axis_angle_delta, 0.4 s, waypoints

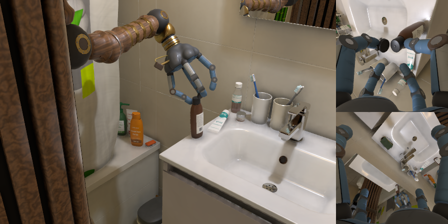R 694 -473 1469, 0 0 -100, 0 100 0, 195, tips 0 -110 179, 109 0 179, 0 109 179, -109 0 179. L 577 26 1078, 7 -66 -75, -69 51 -51, 67, tips 0 48 179, 49 0 179, 0 -38 179, -40 0 179. Camera -276 -533 1517, 69 57 -46, 64 -76 2

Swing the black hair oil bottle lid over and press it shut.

right position: 0.0 0.0 0.0; rotation: -0.63 -0.78 0.02 0.1
left position: 0.0 0.3 0.1; rotation: -1.00 0.01 -0.01 3.6; gripper: 5.1; thumb: 0.0 -0.8 -0.2; index: -1.1 0.0 -0.3; middle: 0.0 0.9 -0.3; ring: 0.9 0.0 -0.3
